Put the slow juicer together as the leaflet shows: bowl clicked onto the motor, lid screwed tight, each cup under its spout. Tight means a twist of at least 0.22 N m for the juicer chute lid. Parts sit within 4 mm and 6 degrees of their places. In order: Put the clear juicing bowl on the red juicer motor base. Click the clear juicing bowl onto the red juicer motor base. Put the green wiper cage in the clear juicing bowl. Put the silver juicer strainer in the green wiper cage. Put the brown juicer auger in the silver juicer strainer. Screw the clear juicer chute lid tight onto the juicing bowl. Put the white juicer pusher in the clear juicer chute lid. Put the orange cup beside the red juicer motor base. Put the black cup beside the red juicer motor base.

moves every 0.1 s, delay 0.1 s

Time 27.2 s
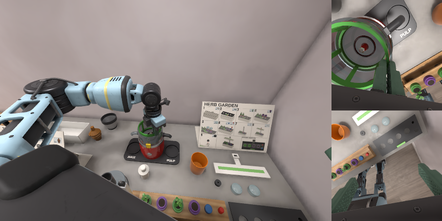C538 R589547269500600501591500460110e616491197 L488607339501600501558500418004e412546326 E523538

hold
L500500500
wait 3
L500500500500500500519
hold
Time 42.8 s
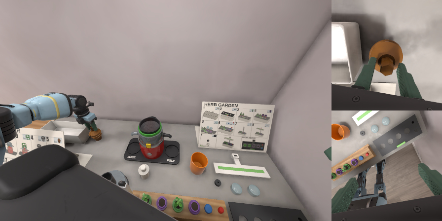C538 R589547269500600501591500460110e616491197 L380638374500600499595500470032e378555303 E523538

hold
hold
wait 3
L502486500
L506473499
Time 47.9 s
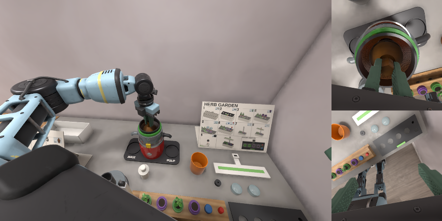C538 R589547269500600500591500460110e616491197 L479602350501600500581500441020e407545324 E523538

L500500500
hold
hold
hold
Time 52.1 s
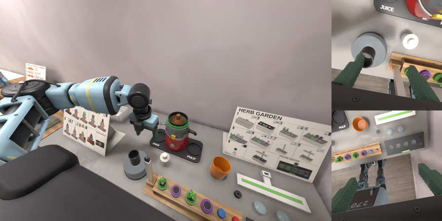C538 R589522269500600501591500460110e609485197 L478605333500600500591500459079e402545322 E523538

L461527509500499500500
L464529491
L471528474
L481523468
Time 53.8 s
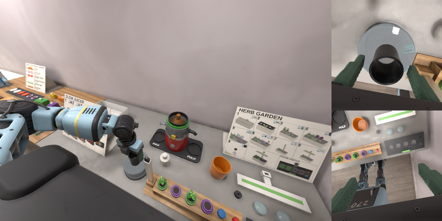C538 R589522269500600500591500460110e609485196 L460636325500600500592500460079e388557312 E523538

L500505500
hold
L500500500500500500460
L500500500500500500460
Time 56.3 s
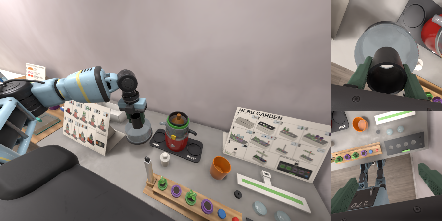C538 R589522269500600500591500460110e609485197 L464599350501600499599499489052e395544317 E523538

L534457509500489500500e532481515
L535459506500490500500e533480513
L531464505500491500500
L525470504500493499500
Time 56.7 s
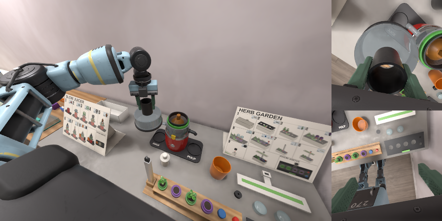C538 R589522269500600500591500460110e609485197 L480578355501600500600499506052e408536323 E523538

L514483502500496499500
hold
L500500501
hold
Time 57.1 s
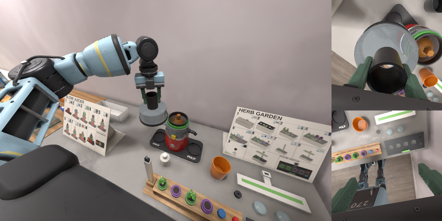C538 R589522269500600500591500460110e609485197 L485572356501600500599499512052e415532325 E523538

L503500500
L515500502
L529500506
L540501508
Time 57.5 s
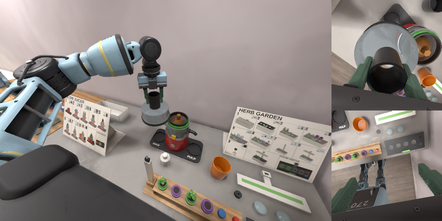C538 R589522269500600500591500460110e609485197 L489572357501600500599499512052e418532326 E523538

L544501509
L546501509501500500500
L544501508e546496502
L536505506e538498500
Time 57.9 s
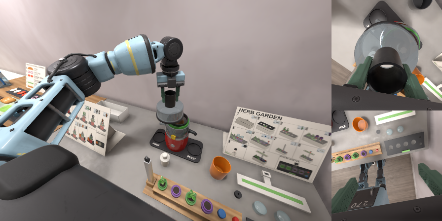C538 R589522269500600500591500460110e609485197 L505573360501600500599499512052e436531329 E523538

L526509505e528502500
L514515503500500500500e514507500
L504521501e504510502
L500522501e498510502
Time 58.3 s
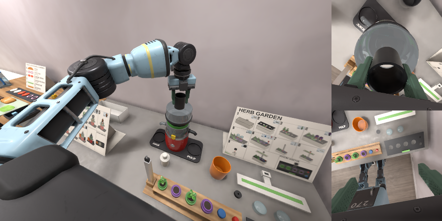C538 R589522269500600500591500460110e609485197 L517578363500600501599500512052e448532329 E523538

L499522500
L500517500
L501513500
L500510499
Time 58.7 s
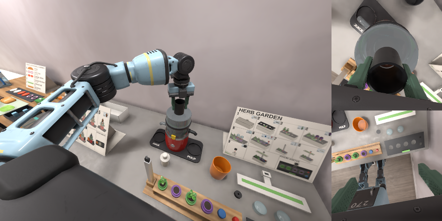C538 R589522269500600500591500460110e609485197 L517586363501600501599499512052e448537330 E523538

L500507499
L500504500
hold
hold
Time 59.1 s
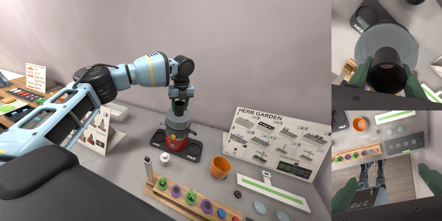C538 R589522269500600500591500460110e609485197 L517589363500600501599500512052e448538330 E523538

hold
L500501499
L500499498
L499498498
L499498497
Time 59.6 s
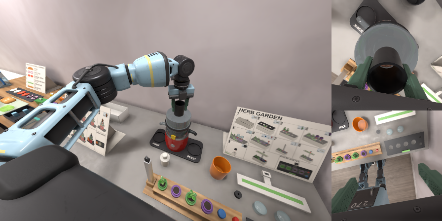C538 R589522269500600500591500460110e609485197 L517588363500600501599500512052e448538330 E523538

L499500497
L499501497
L499503497
hold
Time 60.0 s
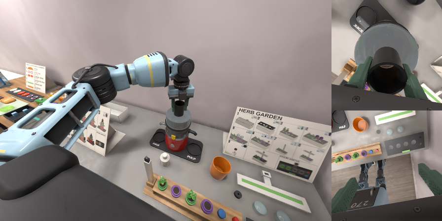C538 R589522269500600500591500460110e609485196 L517588363500600501599500512052e447538330 E523538

L500504498
hold
hold
L499504497
L499504497500502499500
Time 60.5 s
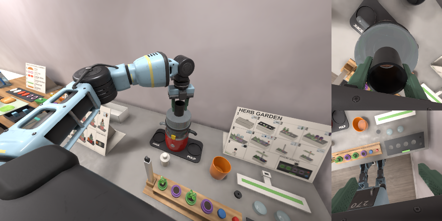C538 R589522269500600500591500460110e609485197 L517588363500600501599500512052e448538330 E523538

L499504497500511499500
L499504497500523499500
L499504497500535499500e496502501
L499504497500544499500e495501500
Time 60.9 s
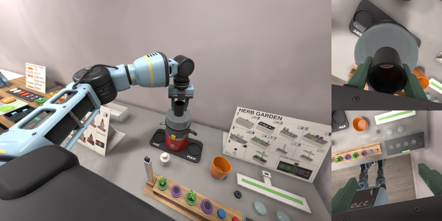C538 R589522269500600500591500460110e609485197 L517588363500600501599500489052e448538330 E523538

L499504497500548499500e495503500
L499504497500549498500e496505501
L499504497500549498500e496505501
L499504497500549498500e496505501
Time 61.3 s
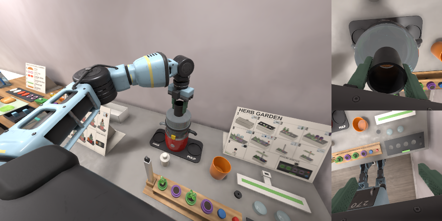C538 R589522269500600500591500460110e609485197 L517589363500600500569500428052e447538330 E523538

L500504497500550498500e496505501
L500504497500550498500e497505501
L500504497500549498500e497505501
L499504497499549498500e497504501
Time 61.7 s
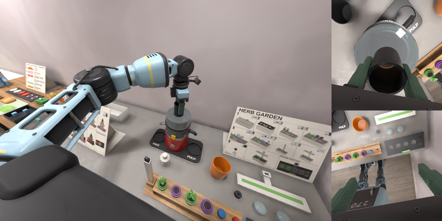C538 R589522269500600500591500460110e609485197 L517589363500600500504500400052e447539330 E523538

L499504497499549499500e498504501
L499504497499549499500e497504500
L499504497500550499500e498504500
L499504497500549499500e498504500
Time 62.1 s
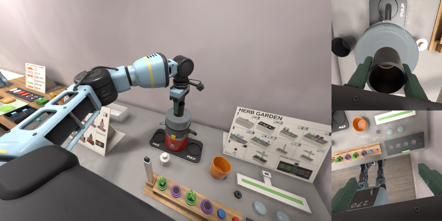C538 R589522269500600500591500460110e609485196 L517589363500600500437499422052e448540330 E523538

L499504497500541499500e498504501
L499504497499533499500e498503501
L499504497499527499500
L499504497499523499500
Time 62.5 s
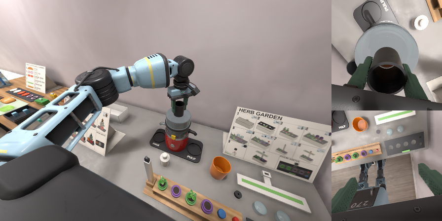C538 R589522269500600500591500460110e609485196 L517589363499600499406499467052e448540330 E523538

L499504497500520499500
L499504497500518499500
L499504497499514499500
L499504497499510499500
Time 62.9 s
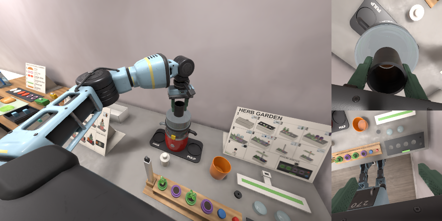C538 R589522269500600500591500460110e609485196 L517589363499600500401499489052e448541330 E523538

L499499500500498500500
hold
L499499499501498500500
hold
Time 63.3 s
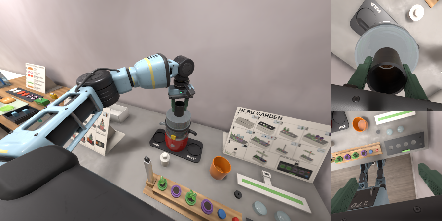C538 R589522269500600500591500460110e609485196 L517589363499600499401499490052e449541330 E523538

hold
L500499499500500500500
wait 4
L500499500
hold
hold
L500500500500500500521
hold
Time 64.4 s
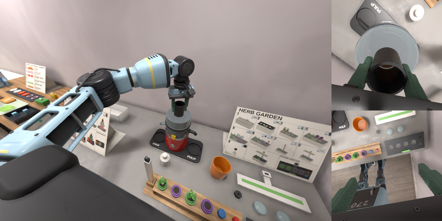C538 R589522269500600500591500460110e609485197 L517589363499600499401499490052e449541330 E523538

hold
hold
hold
hold
L499486499501499500500
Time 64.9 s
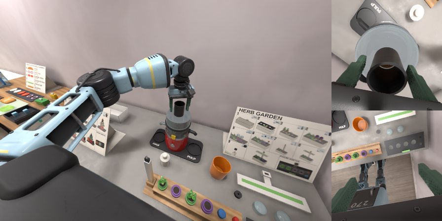C538 R589522269500600500591500460110e609485197 L517589363499600499401499490073e449541330 E523538

L499473498
L499465496
L499468491500500500497
L497478476500499500500
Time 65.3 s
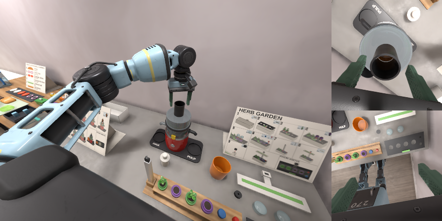C538 R589522269500600500591500460110e609485197 L517578362499600500401499489072e449537330 E523538

L495489460500498501500e482493500
L493497450500498501500e480495500
L493501446500498500495e481498500
L492509447499497500500e482503500
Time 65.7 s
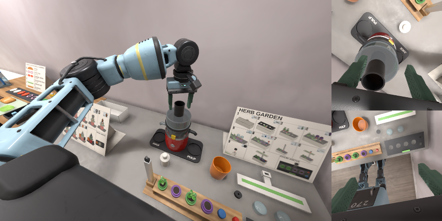C538 R589522269500600500591500460110e609485197 L515573345499600501401499486065e443534329 E523538

L490518451499497500497e484508501
L487531464499497500500e484515502
L486544477499496500497e483521502
L485551492499496500500e483525501
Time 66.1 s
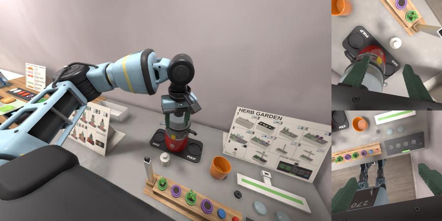C538 R589522269500600500591500460110e609485197 L510583327499600501402499482059e435536330 E523538

L486551502500497500500e483525500
L486554506500498500500e484527499
L487553508500498500495e485526498
L487552509500498500500e487525497
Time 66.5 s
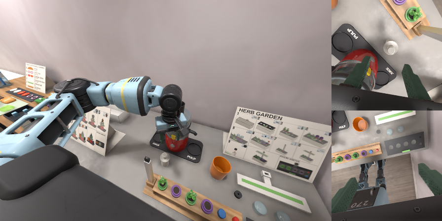C538 R589522269500600500591500460110e609485197 L504606327499600501402499478054e428548330 E523538

L487552509500497500500e488524497
L488546508
L490538506500498499500
L494522504
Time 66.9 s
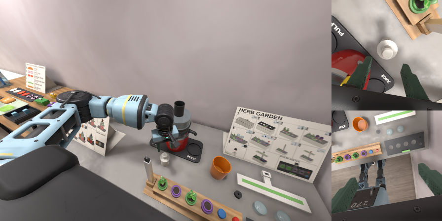C538 R589522269500600500591500460110e609485196 L498626330499600500403499475054e424558329 E523538

hold
L500500500
hold
L501502499
L503511497
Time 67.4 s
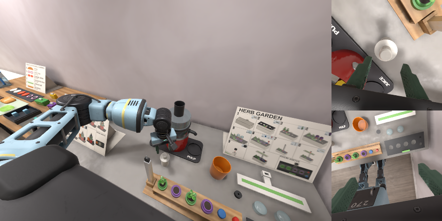C538 R589522269500600501591500460110e609485197 L497630331500600500403500474054e422561328 E523538

L504522495500501500500
L503527496
L501525498
L501516500
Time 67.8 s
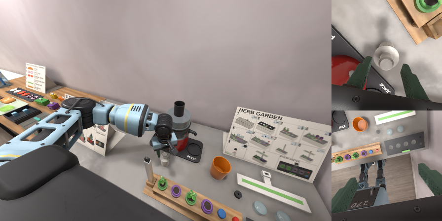C538 R589522269500600500591500460110e609485197 L498638329500600500403500475054e424565328 E523538

hold
L500500500
L500500499500500500460
L500500499500500500460
